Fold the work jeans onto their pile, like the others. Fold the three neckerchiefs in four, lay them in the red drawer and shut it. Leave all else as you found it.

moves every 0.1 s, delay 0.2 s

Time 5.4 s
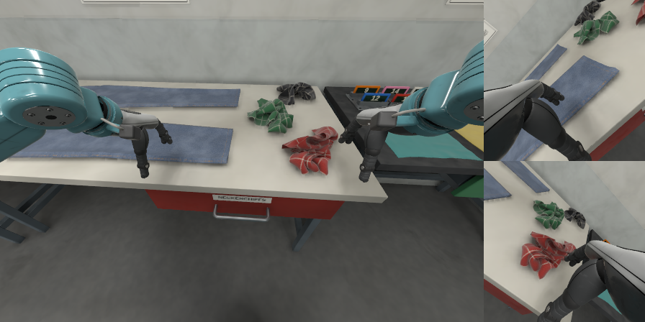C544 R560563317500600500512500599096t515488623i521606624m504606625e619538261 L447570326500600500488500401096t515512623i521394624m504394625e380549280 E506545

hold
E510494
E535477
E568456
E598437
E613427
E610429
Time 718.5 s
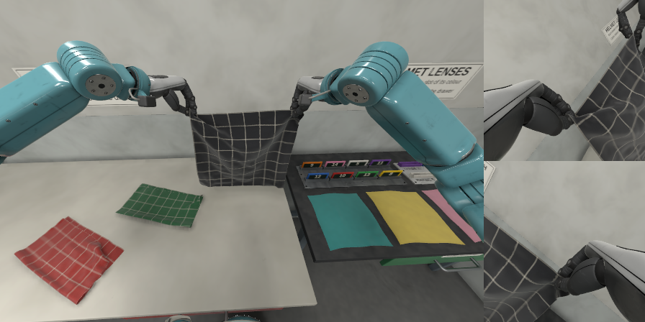C542 R538555362489592536493463592000t515541625i522548625m505548626e600557291 L462555363524592530460538416000t518454622i524446626m507456623e386546287 E500542

hold
hold
hold
hold
hold
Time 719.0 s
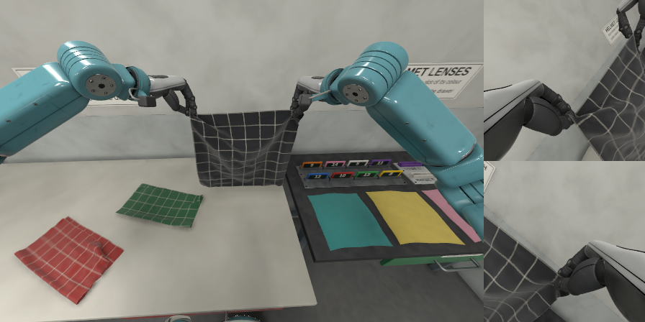C542 R538555362489592536493463592000t515541625i522548625m505548626e600557291 L462555363524592530460538416000t518454622i524446626m507456623e386546287 E500542

hold
hold
hold
hold
hold
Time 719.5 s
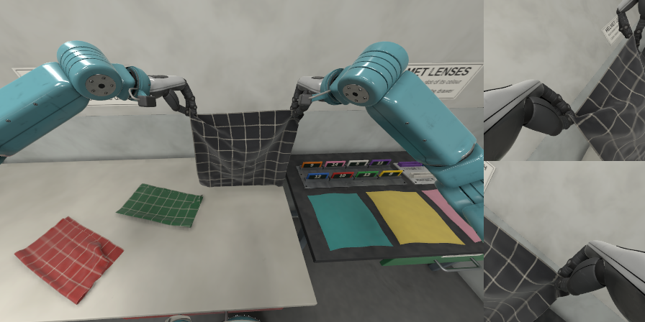C542 R538555362489592536493463592000t515541625i522548625m505548626e600557291 L462555363524592530460538416000t518454622i524446626m507456623e386546287 E500542

hold
R500499508501500500500 L500500508
R500499517502500500500 L500499517501500499500
R500499525503500500500 L500499526503499499500
R500499530504500500500e493497505 L500499531504499499500
R501498533505500500500 L500499532504498499500
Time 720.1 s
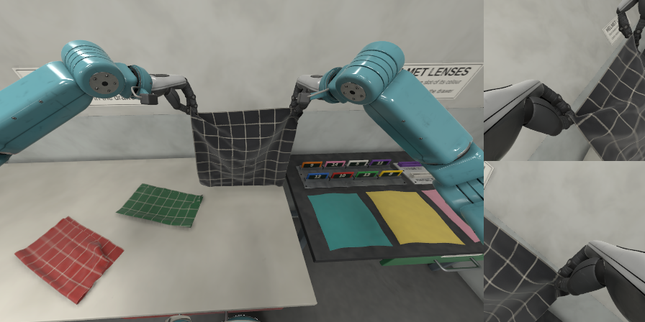C542 R538554365489592538493461592000t515541625i522548625m505548626e599557292 L463554366525592530460538417000t518454622i524446626m507456623e388546289 E500542

R501497533505500501500 L500498532504498498500
R500498532505500501500 L500498533504499498500
R500498533505500500500 L500498533504499498500
R500499533504500500500 L500498533504498498500
R500498532504500501500 L500498533504498499500
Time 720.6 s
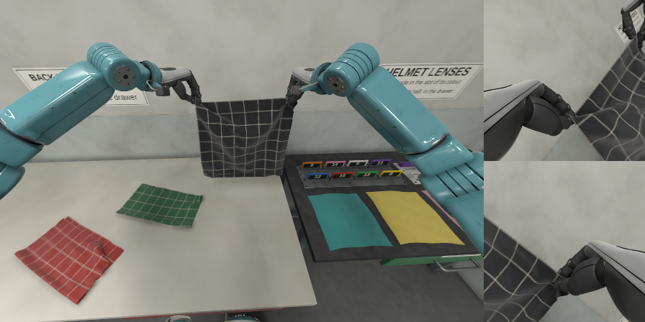C542 R538554382488589544493455589000t515541625i522548625m505548626e594556296 L463554383526589537463544418000t518454622i524446626m507456623e396547294 E500542

R501498530505500501500 L500498530504499499500
R501498527505500500500 L500498527504499499500
R500498522 L500498522503499499500
R499498516502500500500 L500498516503499499500
R500499508 L499499509
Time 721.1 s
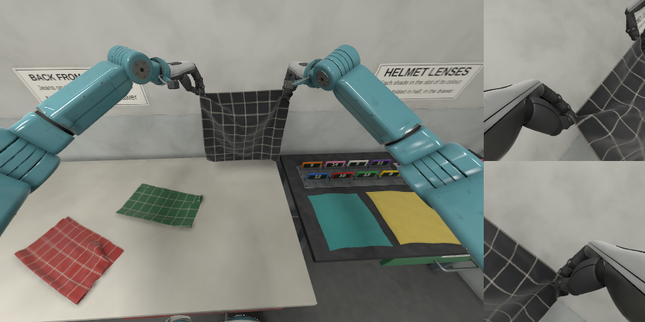C542 R538553398487586550493449586000t515541625i522548625m505548626e586554300 L463553399528586542466550420000t518455623i524446626m507456623e407546300 E500542

L499500503
hold
R500500500501500500500
hold
hold
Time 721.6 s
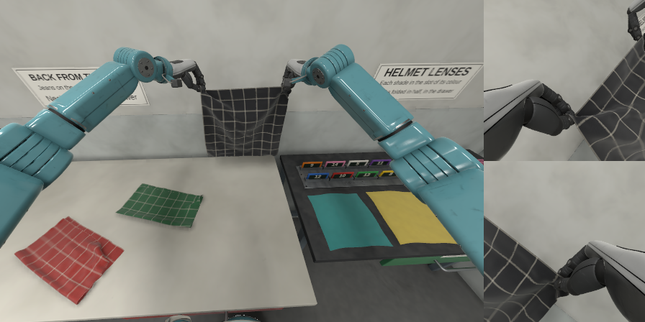C542 R538552403488585552493447585000t515541625i522548625m505548626e583553301 L463552404528585545467552422000t519455623i524446626m507456623e410546302 E500542

hold
hold
hold
hold
hold
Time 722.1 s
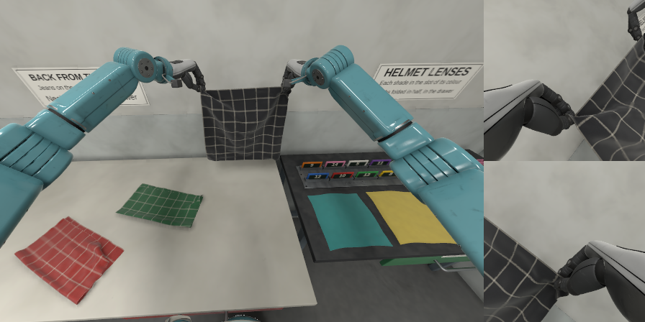C542 R538552403488584552493447584000t515541625i522548625m505548626e583553301 L463552404528585545467552421000t518455622i524446626m507456623e410546302 E500542

B496500500
B486500500
B473500499
B461499499
B451498499
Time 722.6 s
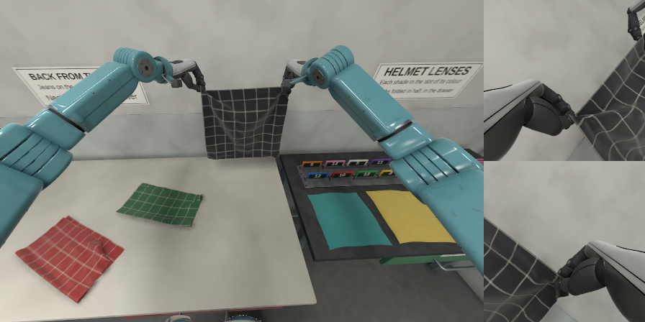C542 R538553403488585552493447585000t515541625i522548625m505548626e583553300 L463553404528585544467552421000t518454622i524446626m507456624e410546301 E500542

R501499498 B444498499
B439499499
B436499499
B437498499
B440498499
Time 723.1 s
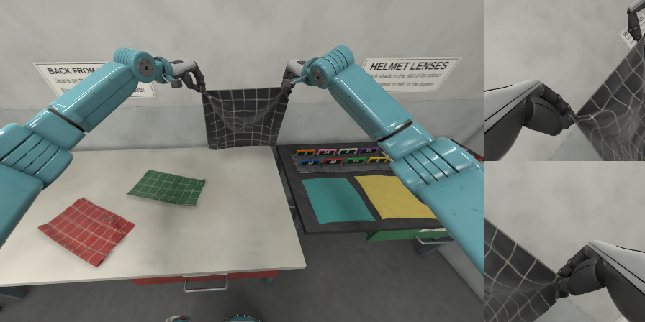C542 R538552403487584552493447584000t515541625i522548625m505548626e583553301 L463553404528585545467552421000t518455622i524446626m507456624e410546302 E500542

B446498499
B454499499
B465499499
B476500500
B489500500
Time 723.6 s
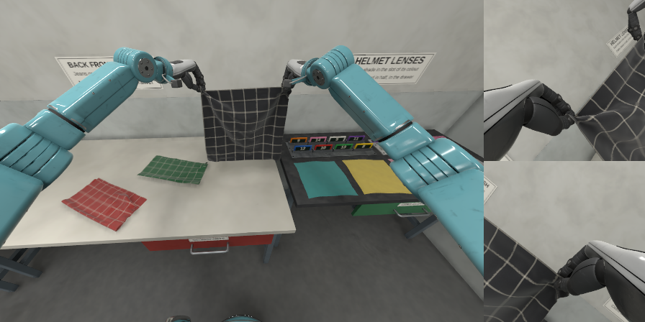C542 R538552403487584552493447584000t515541625i522548625m505548626e583554300 L463552404528585545467553422000t519455622i524446626m507456624e410546301 E500542

hold
hold
hold
hold
hold
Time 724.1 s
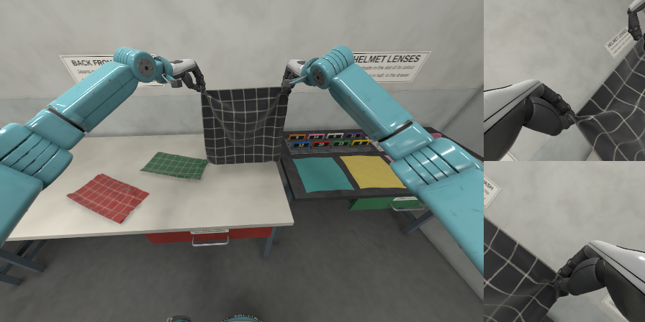C542 R538553403488584552493447584000t515541625i522548625m505548626e583553301 L463553404528585545467552421000t519455622i524446626m507456624e410546302 E500542

hold
hold
hold
hold
hold
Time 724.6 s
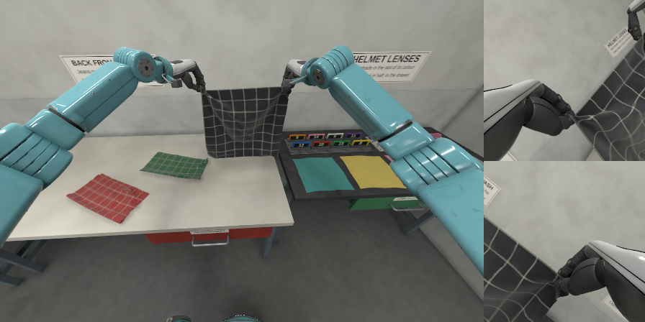C542 R538552403488584552493447584000t515541625i522548625m505548626e583553301 L463553404528585545467552421000t518455622i524446626m507456623e410546302 E500542

hold
hold
hold
hold
hold
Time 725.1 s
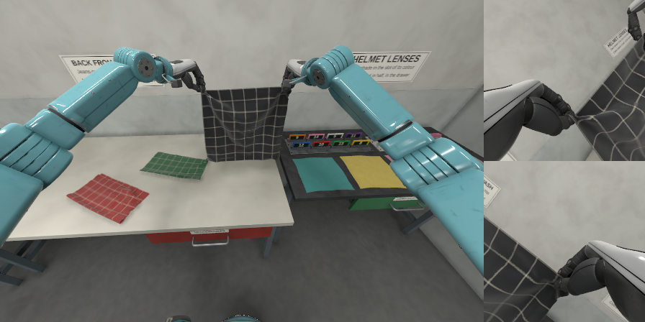C542 R538552403488584552493447584000t515541625i522548625m505548626e583553301 L463553404528585545467552421000t518455622i524446626m507456623e410546302 E500542

R500504501e497508501 L500504501e502509501
R500511501e494519502 L500511501e504520502
R500520501e493529502 L500520501e504530503
R500525501e494533502 L500525501e503534503
R500527500e495534502 L500527500e502534503
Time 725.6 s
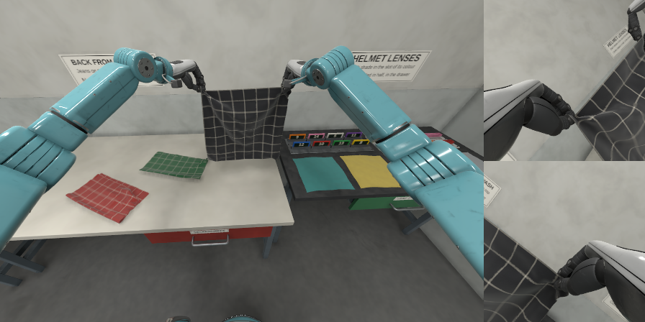C542 R538553403488584552493447584000t515541625i522548625m505548626e582555301 L463553404529585545467552421000t518455622i524446626m507456623e411548302 E500542

R500522500e497529503 L500522500e501529503
R500520500500500500500e497527503 L500521500500500500500e501528503
R500520500e497526504 L500520500e501526504
R500521500e497526504 L500520501e500526504
R500520500e498526504 L500520500e500527504
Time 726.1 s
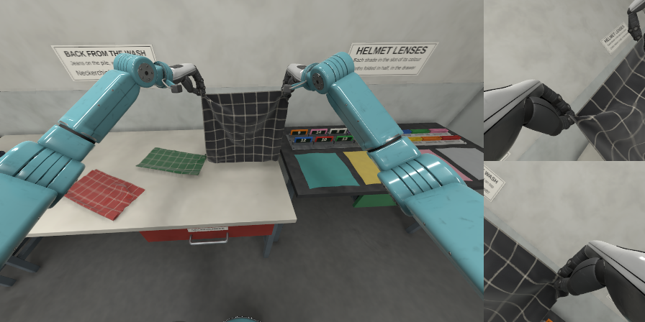C542 R538555400487584552493447584000t515541625i522548625m505548626e580561300 L463555401528585545467552421000t518455622i524446626m507456623e412554301 E500542

R500520500e497527504 L500520500e500527504
R500519500e497527504 L500520500e500527504
R500521500e497528504 L500521500e501528504
R500520500e496528504 L500520500e501529504
R500517499e495527505 L500517499e501528505
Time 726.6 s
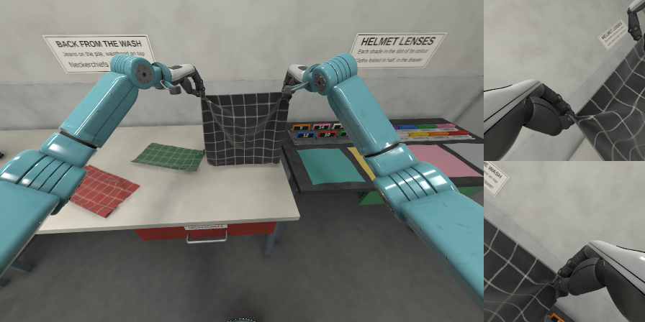C542 R538555397487585552493447585000t515541625i522548625m505548626e579565298 L463555398528585545467552421000t518455622i524446626m507456623e412557300 E500542

R500512499e495523506 L500512499e502524505
Re495514504 L500504499e503515504
R500499500
R500498499
hold
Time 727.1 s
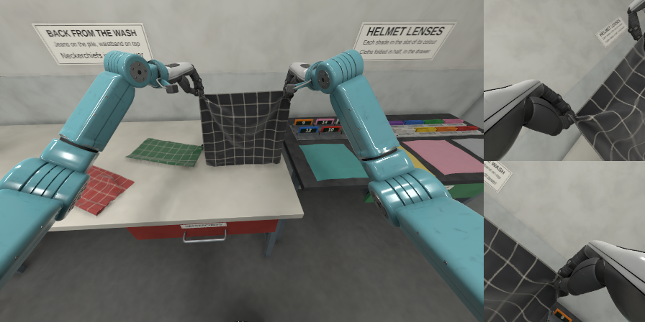C542 R538552393487585552493447585000t515541625i522548625m505548626e576567297 L463552394528585545467552421000t518454622i524446626m507456624e413560298 E500542

hold
hold
hold
hold
hold
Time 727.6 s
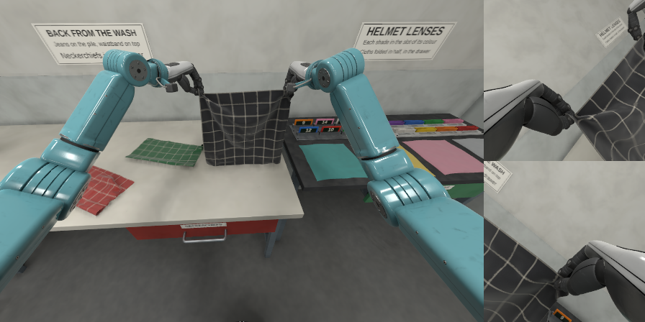C542 R538552393487585552493447585000t515541625i522548625m505548626e576567297 L463552394528585545467552421000t518454622i524445626m507456624e413560298 E500542

hold
hold
hold
hold
hold
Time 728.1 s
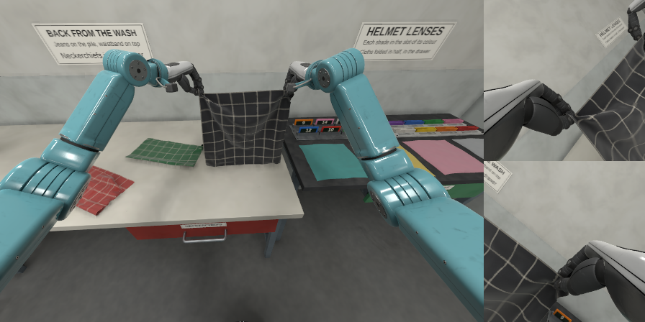C542 R538552393487585552493447585000t515541625i522548625m505548626e576567297 L463552394528585545467552421000t518454622i524446626m507456624e413560299 E500542

hold
hold
hold
hold
hold
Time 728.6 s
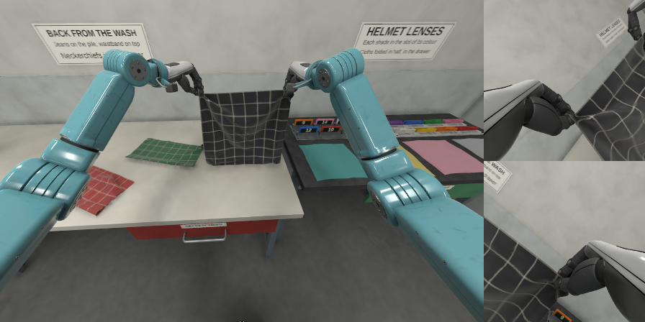C542 R538552393487585552493447585000t515541625i522548625m505548626e576567297 L463552394528585545467552421000t518455623i524446626m507456623e413560299 E500542

hold
hold
hold
hold
hold
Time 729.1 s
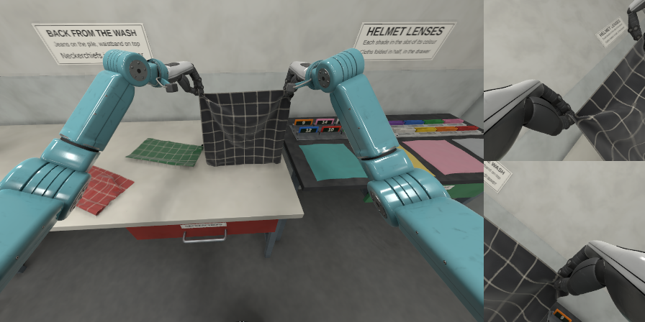C542 R538552393487585552493447585000t515541625i522548625m505548626e576567297 L463552394528585545467552421000t518455622i524446626m507456623e413560299 E500542

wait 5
R500506496499500500500 L500505495499501501500
R500512491497500499500 L500511490497501502500
R499517486495500499500 L499517486496502503500
R499519483494500499500 L499521483495503504500
R499522481493501499500 L499522481494503504500
R499522481493501499500 L500522480494503504500
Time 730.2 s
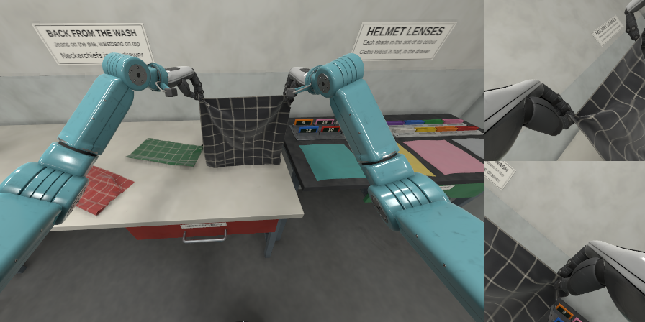C542 R538556390488587549492450586000t515541625i522548625m505548626e577570296 L463556391527587541465549420000t518454622i524446626m507456623e411562297 E500542

R499521481493500499500 L500521480494503504500
R499521480493500499500 L500521480494503504500
R499521480493500499500 L500520480494503504500
R500520480493500499500 L500520479495503503500
R500520480493500498500 L500520479495502503500
